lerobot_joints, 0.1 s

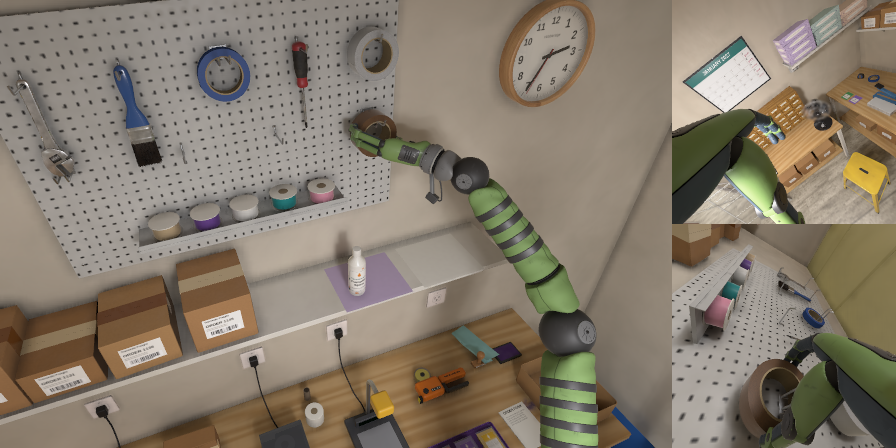R joints -48 -41 -44 54 -64 31 -81, 191 -979 424, 14 -99 -3, 93 12 35, 94, tips 15 -9 145, 24 99 144, 6 100 144. L joints -24 28 2 23 -32 98 5, 611 234 329, 0 0 -100, -100 0 0, 118, tips 15 27 141, 23 -110 144, 6 -110 144. Torso joints 576. Camera 478 -71 876, -15 -78 -60, -98 22 -3
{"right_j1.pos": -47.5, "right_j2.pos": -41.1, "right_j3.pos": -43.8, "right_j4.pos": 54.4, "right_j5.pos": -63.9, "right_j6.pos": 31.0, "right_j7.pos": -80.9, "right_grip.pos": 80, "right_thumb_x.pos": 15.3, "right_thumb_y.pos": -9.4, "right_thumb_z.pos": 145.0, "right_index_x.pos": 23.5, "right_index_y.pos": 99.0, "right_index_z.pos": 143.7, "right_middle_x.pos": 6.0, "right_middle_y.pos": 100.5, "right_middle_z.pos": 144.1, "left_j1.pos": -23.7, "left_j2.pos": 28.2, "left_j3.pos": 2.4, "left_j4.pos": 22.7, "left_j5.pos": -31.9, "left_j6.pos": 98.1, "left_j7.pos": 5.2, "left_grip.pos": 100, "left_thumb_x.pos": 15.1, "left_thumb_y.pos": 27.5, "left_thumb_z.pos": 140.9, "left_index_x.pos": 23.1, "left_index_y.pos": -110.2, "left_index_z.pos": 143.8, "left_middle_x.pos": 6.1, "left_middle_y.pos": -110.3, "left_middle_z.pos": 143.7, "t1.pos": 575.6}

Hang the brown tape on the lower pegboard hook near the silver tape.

{"right_j1.pos": -47.2, "right_j2.pos": -41.1, "right_j3.pos": -43.7, "right_j4.pos": 54.8, "right_j5.pos": -63.9, "right_j6.pos": 30.9, "right_j7.pos": -80.7, "right_grip.pos": 68, "right_thumb_x.pos": 15.3, "right_thumb_y.pos": -1.4, "right_thumb_z.pos": 146.0, "right_index_x.pos": 22.5, "right_index_y.pos": 90.0, "right_index_z.pos": 144.7, "right_middle_x.pos": 6.0, "right_middle_y.pos": 95.5, "right_middle_z.pos": 144.1, "left_j1.pos": -23.8, "left_j2.pos": 28.2, "left_j3.pos": 2.4, "left_j4.pos": 22.7, "left_j5.pos": -31.9, "left_j6.pos": 98.1, "left_j7.pos": 5.2, "left_grip.pos": 100, "left_thumb_x.pos": 15.1, "left_thumb_y.pos": 27.5, "left_thumb_z.pos": 140.9, "left_index_x.pos": 23.1, "left_index_y.pos": -110.2, "left_index_z.pos": 143.8, "left_middle_x.pos": 6.1, "left_middle_y.pos": -110.3, "left_middle_z.pos": 143.7, "t1.pos": 575.6}
